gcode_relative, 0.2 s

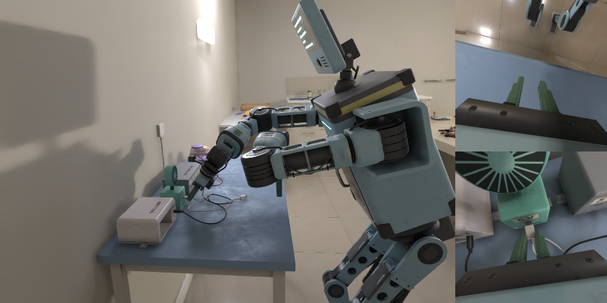R 672 -56 47, 58 -1 -81, -2 -100 0, 16. L 317 -75 65, -1 0 -100, -2 100 0, 30. Base. Camera 356 1072 519, 13 -96 -24, -99 -13 -4

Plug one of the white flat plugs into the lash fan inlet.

T1 G91 G1 X6.1 Y0.0 Z0.5 A0.0 B0.0 C0.0 S0.0
